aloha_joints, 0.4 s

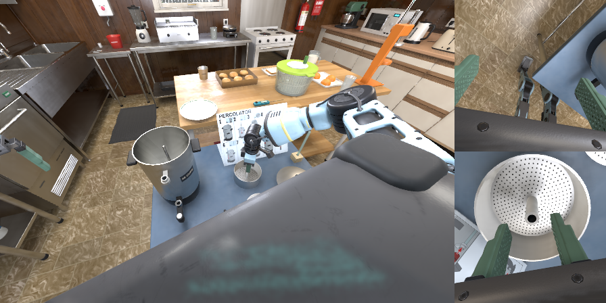R joints 94 48 -124 88 -93 53 -6, 451 -342 106, 1 -1 -100, -75 66 -1, 45. L joints 118 51 -105 90 -77 91 -125, 485 331 411, -1 0 -100, 31 -95 0, 110. Torso joints 515. Base. Head -27 47. Camera 87 -36 718, 60 -30 -74, -45 -89 0
[2.063, 0.898, -1.832, 1.572, -1.344, 1.596, -2.183, 1.00, 1.635, 0.829, -2.162, 1.534, -1.628, 0.922, -0.110, 0.41, 0.515, 0.000, 0.000, 0.000, -0.467, 0.828]

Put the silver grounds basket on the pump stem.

[2.062, 0.897, -1.832, 1.572, -1.344, 1.596, -2.183, 1.00, 1.592, 0.802, -2.160, 1.495, -1.637, 0.892, -0.107, 0.41, 0.515, 0.000, 0.000, 0.000, -0.467, 0.828]
